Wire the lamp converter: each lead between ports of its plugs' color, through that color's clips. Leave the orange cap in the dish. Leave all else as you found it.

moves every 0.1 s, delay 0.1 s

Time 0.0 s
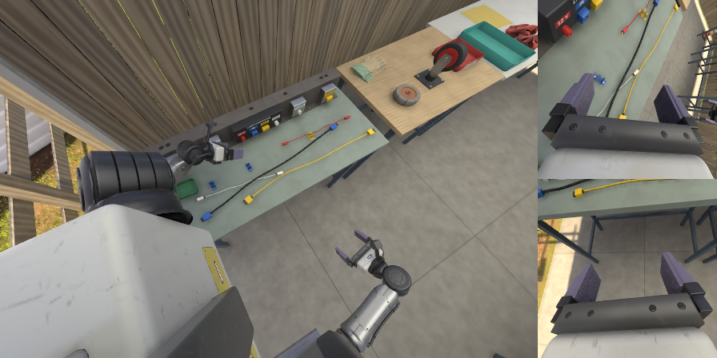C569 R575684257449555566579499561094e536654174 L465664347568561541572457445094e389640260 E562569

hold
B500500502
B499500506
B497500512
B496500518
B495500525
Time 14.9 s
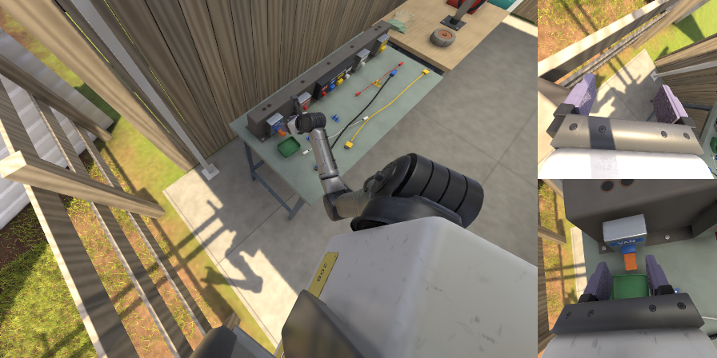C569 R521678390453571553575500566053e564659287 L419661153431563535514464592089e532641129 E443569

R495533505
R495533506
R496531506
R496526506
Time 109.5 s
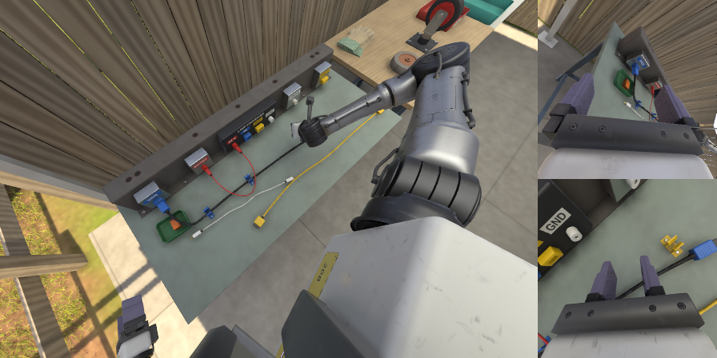C569 R535658373495572569600500507045e605579350 L408640216448524582550430551094e503658151 E443569

R520499506499519500500
R520500506499519500500
R520500506499519500500
R519501505499518500500
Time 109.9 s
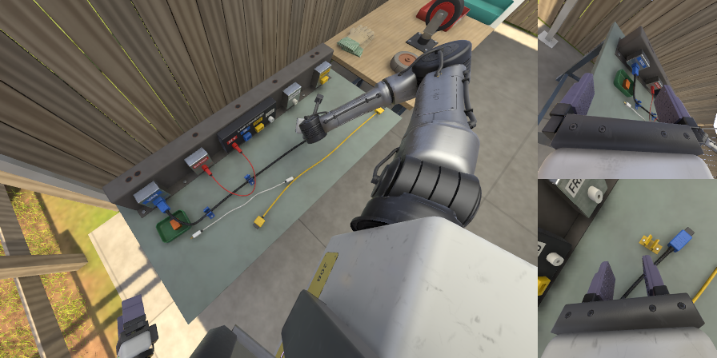C569 R543658376512572568598500483045e605578350 L408640216448524582550430551094e503658151 E443569

R519500505499518500500
R519500506499519500500
R519500505499519500500
R519501505499519500500
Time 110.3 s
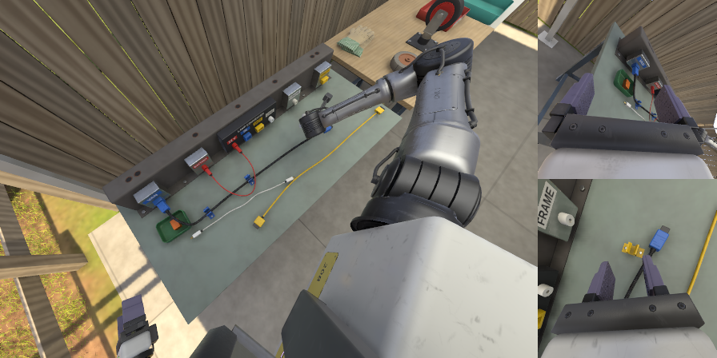C569 R552658378531574560589500454045e604577350 L408640216448524582550430551094e503658151 E443569

R519502505499519500500
R519502505499519500500
R519503504499519501500
R518504504500518501500
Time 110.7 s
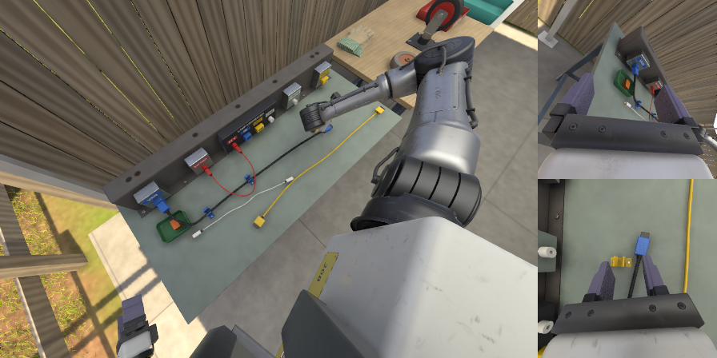C569 R558659380544575550575500434045e604576351 L408640216448524582550430551094e503658151 E443569

R518506504500518500500
R517507504499517500500
R513508503499514501500
R509508502500510501500
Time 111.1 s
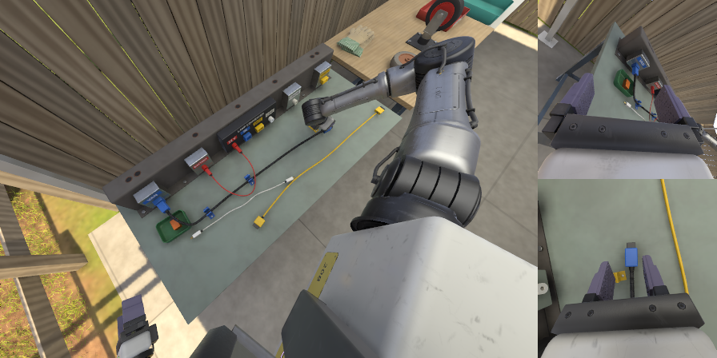C569 R566661381554575537557500418045e604577350 L408640216448524582550430551094e503658151 E443569

R505509500500505500500
R502508500
hold
R500501501500500500500
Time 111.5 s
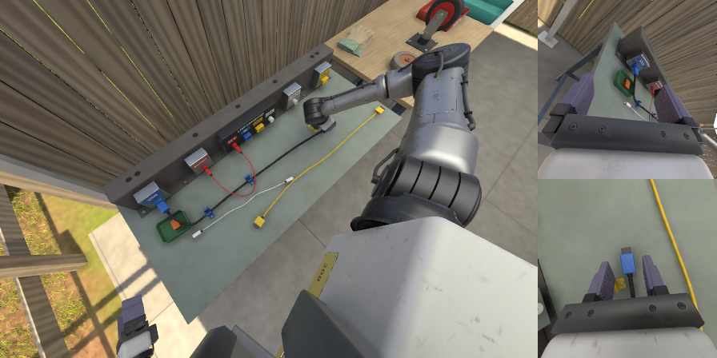C569 R568665381557575533551500414045e605580350 L408640216448524582550430551094e503658151 E443569

hold
hold
R503508501
R506515503
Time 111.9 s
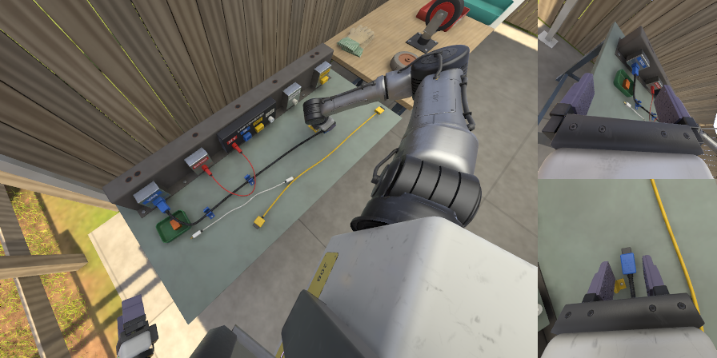C569 R568665382557575533551500414045e605581349 L408640216448524582550430551094e503658151 E443569

R508520504500499500500
R507519504
R506517503
R503513502
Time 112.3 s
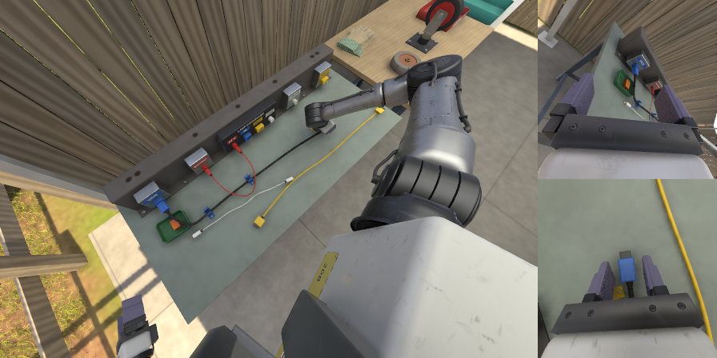C569 R571673383556575534552500414045e605587348 L408640216448524582550430551094e503658151 E443569

R501507501
R500502500
R500500500
R500500500500500500460
R500500500500500500460
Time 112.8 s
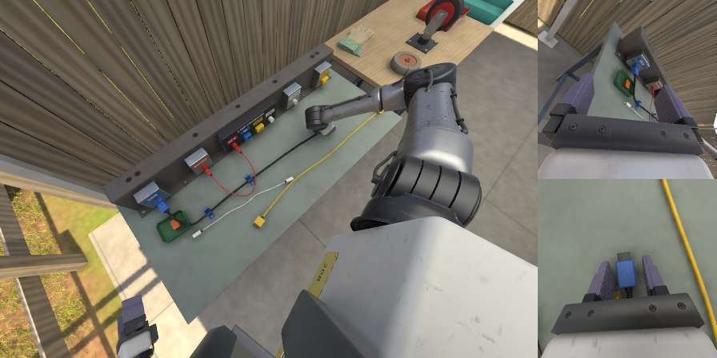C569 R571675384556575534552500414045e605589347 L408640216448524582550430551094e503658151 E443569

R500500500500500500460
R500500500500500500460
hold
hold
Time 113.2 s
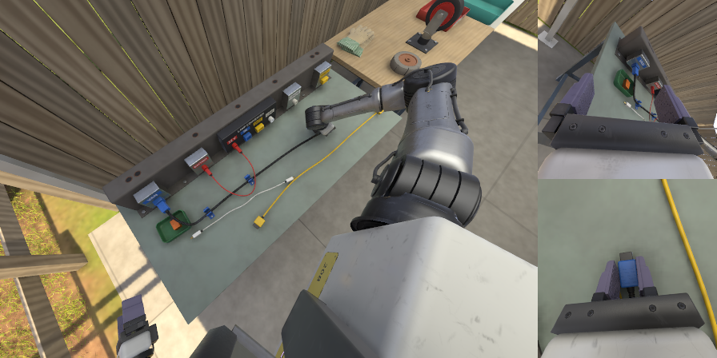C569 R571675384556575534552500414026e605589347 L408640216448524582550430551094e503658151 E443569

hold
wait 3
R500492500
R500483500500499500500
R500477502500495500500
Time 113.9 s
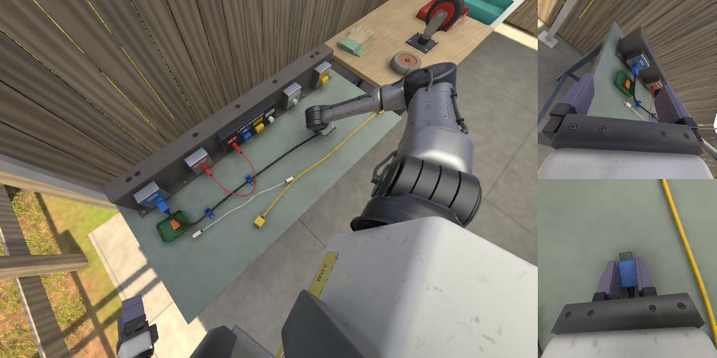C569 R571673383556575534552500415026e605585348 L408640216448524582550430551094e503658151 E443569

R500478502500492500500
R499481501500487500500
R499486501500484500500
R497491501500482500500
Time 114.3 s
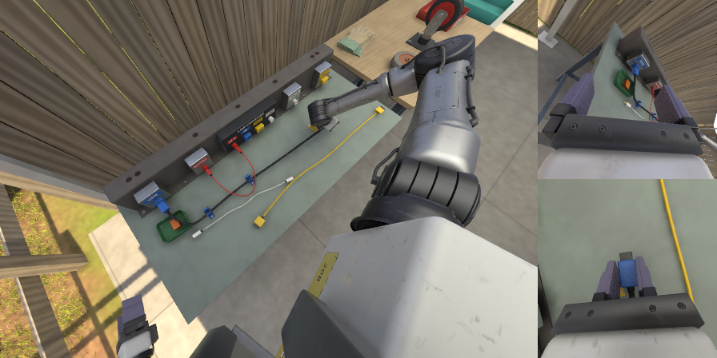C569 R571665384551575542564500423026e603571351 L408640216448524582550430551094e503658151 E443569

R496495501499481500500
R495498500500480500500
R494499499500480500500
R491500498500480500500
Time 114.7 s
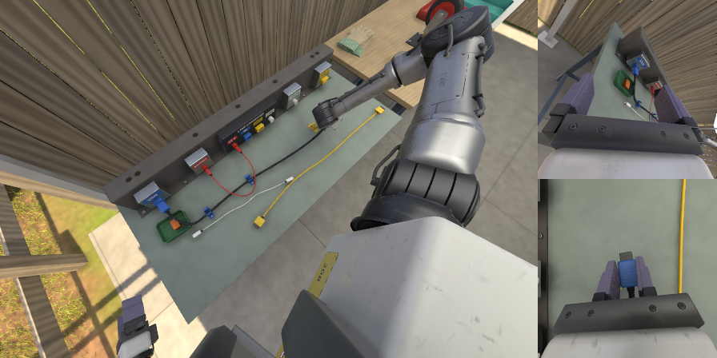C569 R569663384536575555584500446026e601563353 L408640216448524582550430551094e503658151 E443569

R489500498500481500500
R487500496500481500500
R485500494500481500500
R481500493499480501500
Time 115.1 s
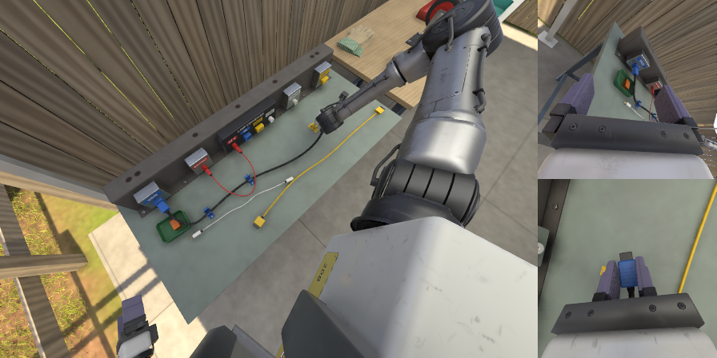C569 R563663383519575563596500471026e600560353 L408640216448524582550430551094e503658151 E443569

R478500491499480501500
R474499489500480500500
R471500486500481500500
R467500483500481501500
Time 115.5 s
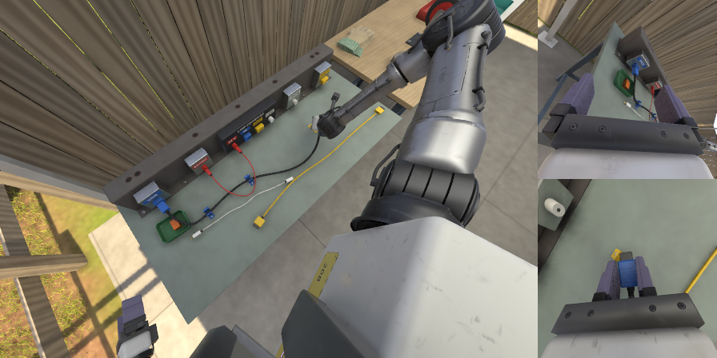C569 R553663378501575566600500499026e600562353 L408640216448524582550430551094e503658151 E443569

R463500481500481501500
R459500479500481500500
R456500477500481500500
R452500474499481501500
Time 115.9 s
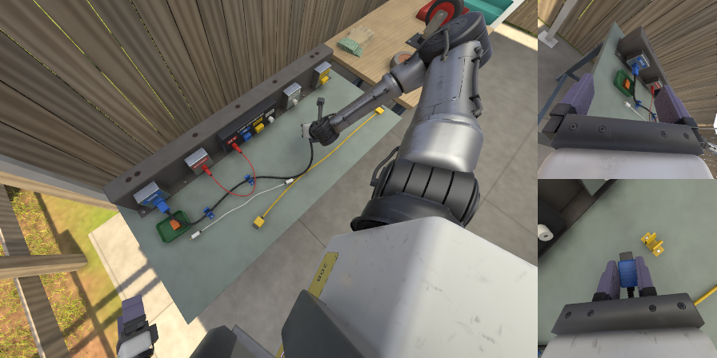C569 R537663370483575563597500526026e604573351 L408640216448524582550430551094e503658151 E443569

R450500473499482501500
R448500473500484500500
R447500474500485500500
R446501476500485501500
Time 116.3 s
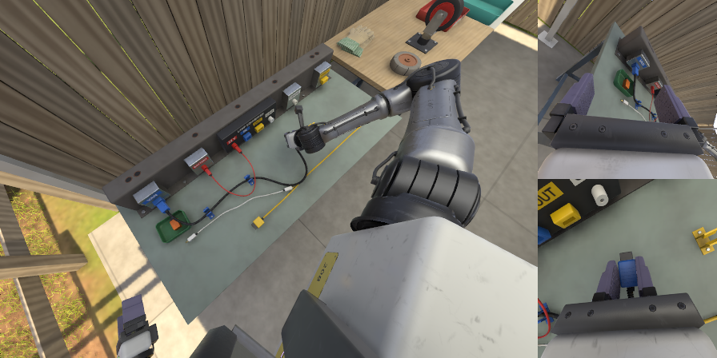C569 R518663361470576558589500546026e605597345 L408640216448524582550430551094e503658151 E443569

R447501480500486501500
R449503487500488500500e471546491
R453505494500490500500
R461505501500493501500
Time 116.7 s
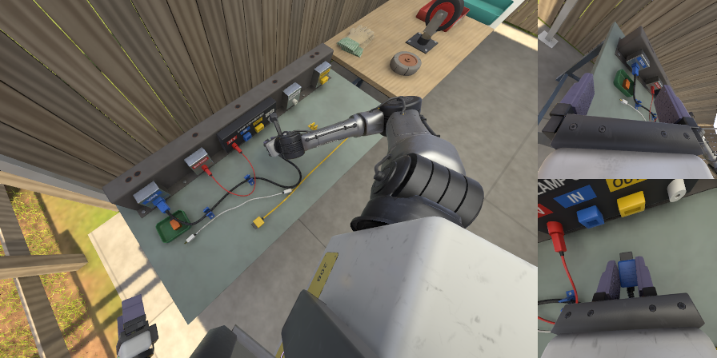C569 R494664354458576551577500564026e593615342 L408640216448524582550430551094e503658151 E443569

R471503507500496501500
R483502509
R491501508
R496501504
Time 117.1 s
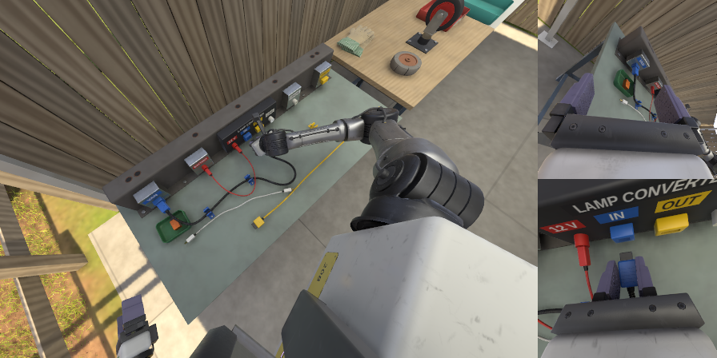C569 R486664357456575549574500567026e587619342 L408640216448524582550430551094e503658151 E443569

hold
hold
hold
R498500502500500499500
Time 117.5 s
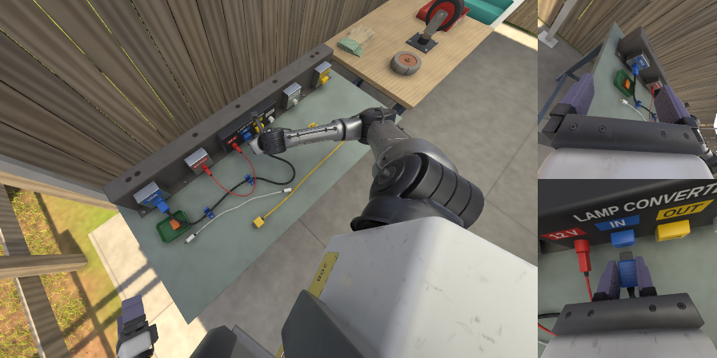C569 R485665357456575549574500567026e586619342 L408640216448524582550430551094e503658151 E443569

R495500505500501498500
R492500508
R491500509
R490501510
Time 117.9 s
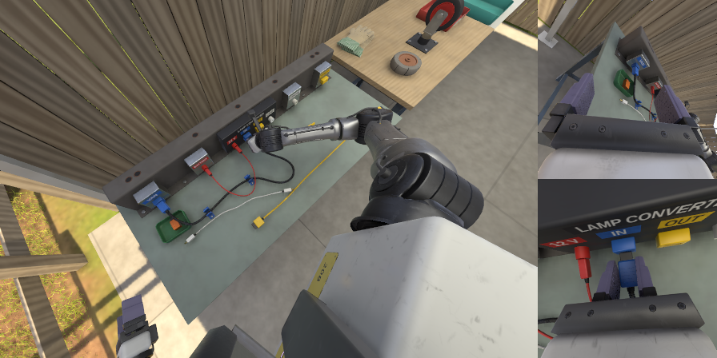C569 R483665360457576549574499567026e583620342 L408640216448524582550430551094e503658151 E443569

R489500513500500500500
R487500515
R485500518
R486500516
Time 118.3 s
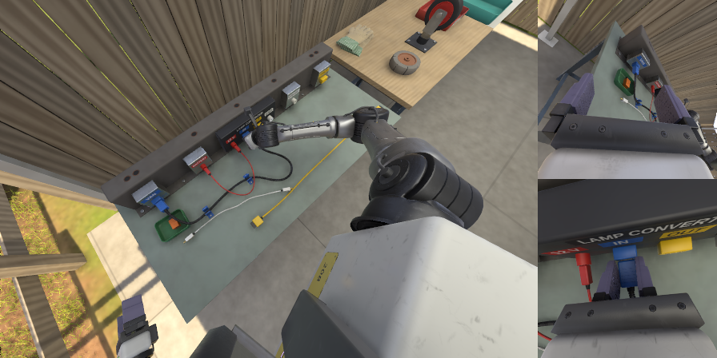C569 R480665362459578547574499567026e580620344 L408640216448524582550430552094e503657151 E443569

hold
R491500511
R495500506
R499500502
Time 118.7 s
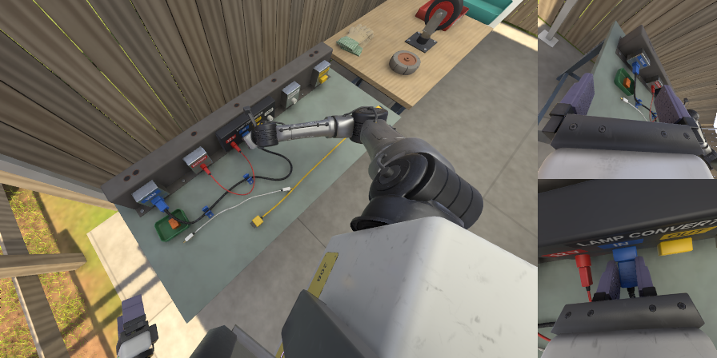C569 R481665362458577548574499567026e581620344 L408640216448524582550430552094e503658151 E443569

R502500498
hold
R502499497
hold
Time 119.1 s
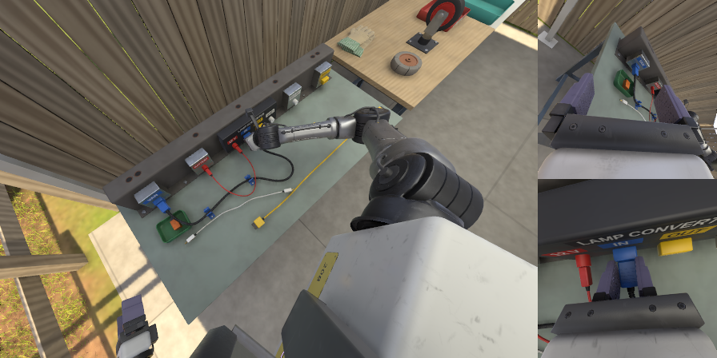C569 R481665362457576549574499567026e582620343 L408640216448524582550430551094e503658151 E443569

hold
R501499498500501500521
R501499499
hold
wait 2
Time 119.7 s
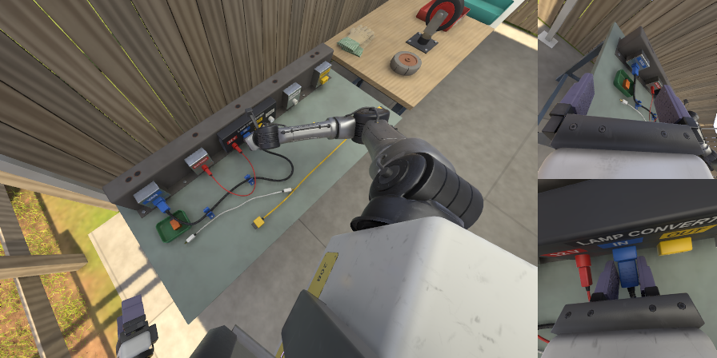C569 R481665362458576549575499566044e582620343 L408640216448524582550430551094e503658151 E443569

hold
hold
hold
R501491498
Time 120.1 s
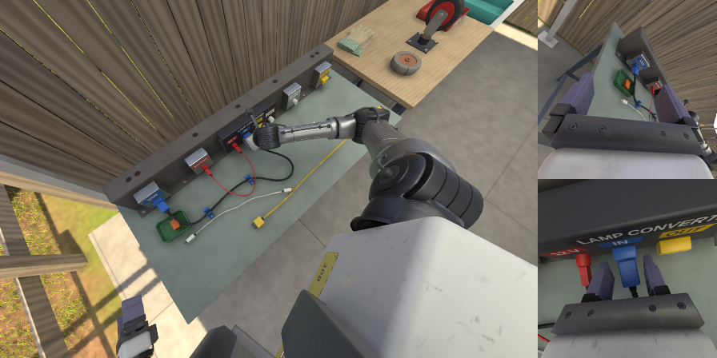C569 R481665362458576549575499566047e582620343 L408640216448524582550430551094e503658151 E443569

R503482497
R510476498500502500500
R519477501500504500500
R532483506501508500500e524480503
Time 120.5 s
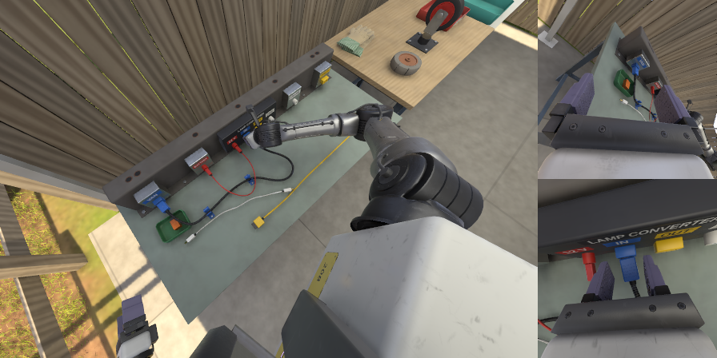C569 R485656361459576550577499564047e585615345 L408640216448524582550430551094e503658151 E443569

R543490511501512501500
R551497515501515501500
R553500519501517501511
R555501521501518500500
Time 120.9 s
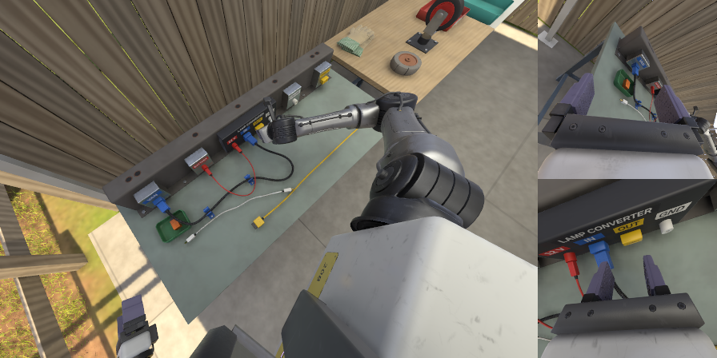C569 R502654365467575558586499550047e599602346 L408640216448524582550430551094e503658151 E443569

R555501520502517500500
R555500520502517500500
R555500519501517500500
R556499520501518501500
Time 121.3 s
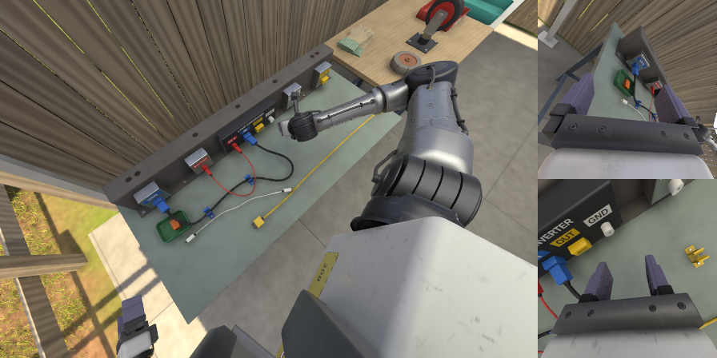C569 R525654374482573565596499528058e604577350 L408640216448524582550430551094e503658151 E443569

R556500520502518501500
R557500520502518500500
R557500519501518500500
R556499518501518500500
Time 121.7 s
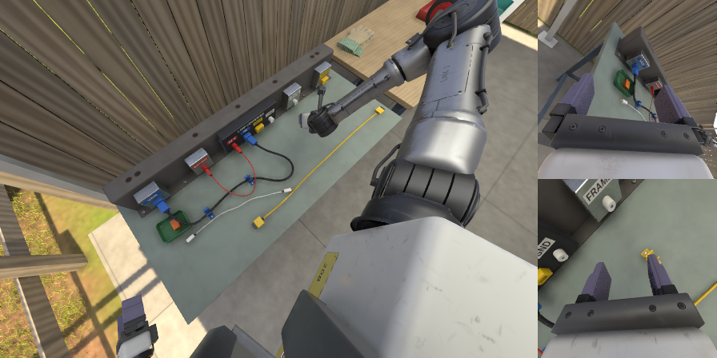C569 R549654382498572570600499503058e597553353 L408640216448524582550430551094e503658151 E443569

R555500518501518500500
R556500518501518499500
R556500518502518499500
R557499518502518499500
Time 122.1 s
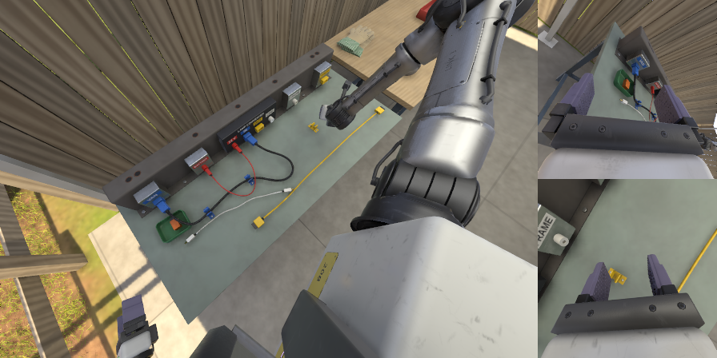C569 R572654389516571569598499478058e596545353 L408640216448524582550430551094e503658151 E443569

R557500518501518499500
R557499519501518499500
R556500518502517499500
R555500517502517499500
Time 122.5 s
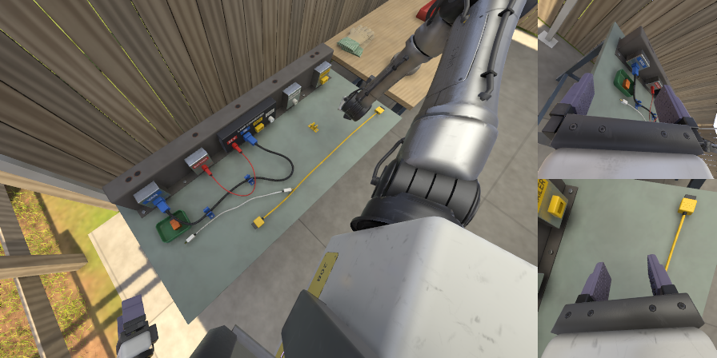C569 R595654397534569564589499454058e596543352 L408640216448524582550430551094e503658151 E443569

R555500516501517499500
R554501516501517499500
R553505516501517499500
R551512515501516499500
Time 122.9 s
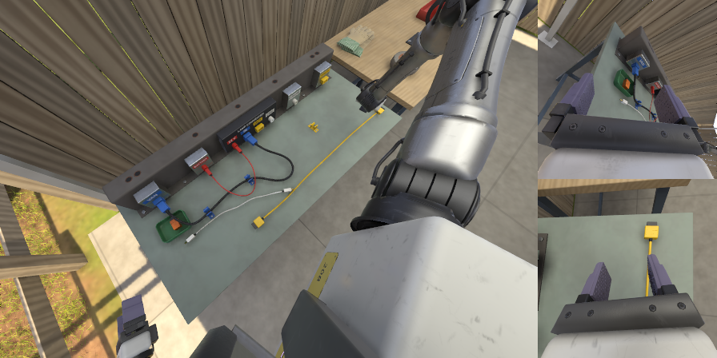C569 R618654403549567555575499434058e597546352 L408640216448524582550430551094e503658151 E443569

R546518514501515499500
R535521510501511499500
R523521506501508499500
R512517503
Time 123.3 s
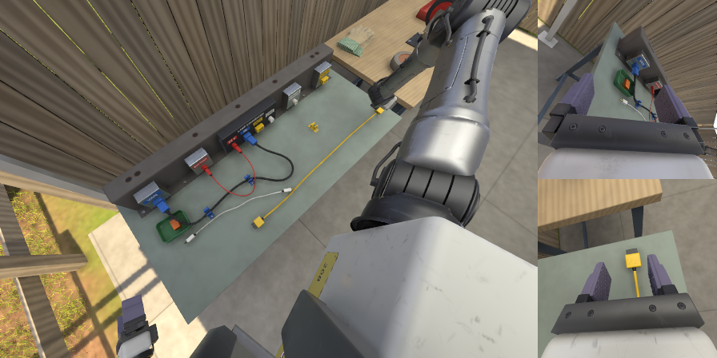C569 R636661409560566546561500421058e602559352 L408640216448524582550430551094e503658151 E443569

R504511501
R501505501500500500500
hold
hold
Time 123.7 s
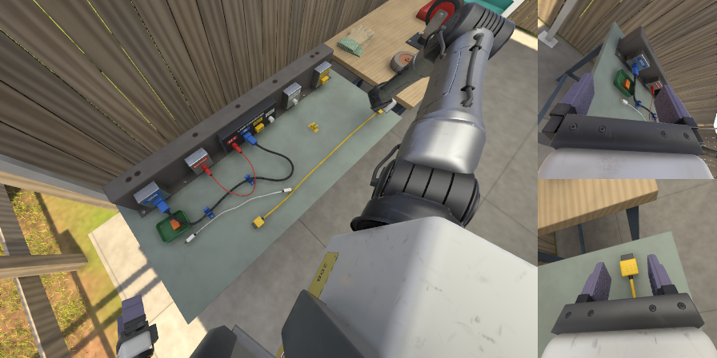C569 R638665409561566545559500419058e603562352 L408640216448524582550430551094e503658151 E443569

hold
R502507502500498500500
R504515504499496500500
R505520505499495501500
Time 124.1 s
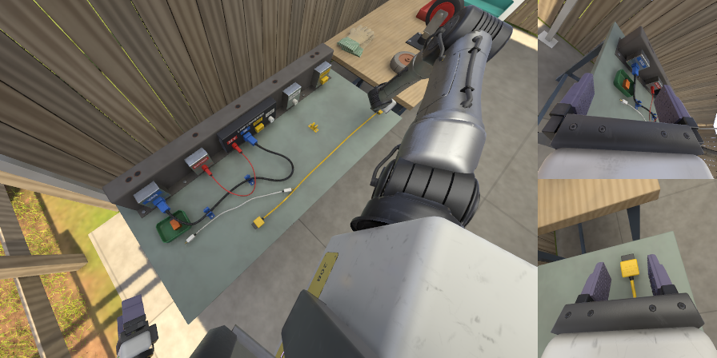C569 R639668410560566546561499421058e604566351 L408640216448524582550430551094e503658151 E443569

R504520505500496501500
R504517504
R503514502
hold
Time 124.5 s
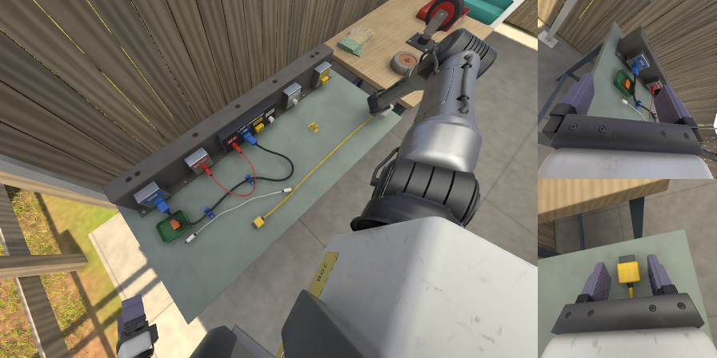C569 R640675412558566548564500423058e607574349 L408640216448524582550430551094e503658151 E443569

R500503500
hold
R500500500500500500460
R500500500500500500460
R500500500500500500460
